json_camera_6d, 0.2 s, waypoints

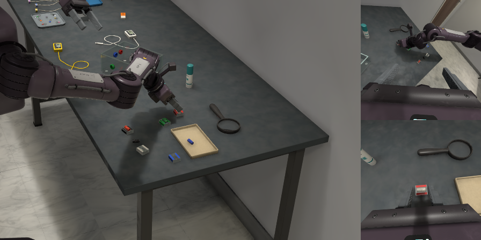R -14 -54 2166, 55 53 64, 39 52 -76, 37. L -308 -323 2061, 59 80 -9, -32 13 -94, 110. Camera 1172, 4 -84 -54
{"right": {"position": [-0.014, -0.054, 2.166], "rotation": [0.737, -0.672, -0.079, 0.388, 0.516, -0.764], "gripper": 0.037}, "left": {"position": [-0.308, -0.323, 2.061], "rotation": [0.741, -0.582, -0.334, -0.323, 0.128, -0.938], "gripper": 0.110}}

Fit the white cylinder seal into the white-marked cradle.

{"right": {"position": [-0.006, -0.048, 2.175], "rotation": [0.736, -0.673, -0.072, 0.391, 0.510, -0.766], "gripper": 0.037}, "left": {"position": [-0.308, -0.323, 2.061], "rotation": [0.741, -0.582, -0.335, -0.323, 0.129, -0.938], "gripper": 0.110}}
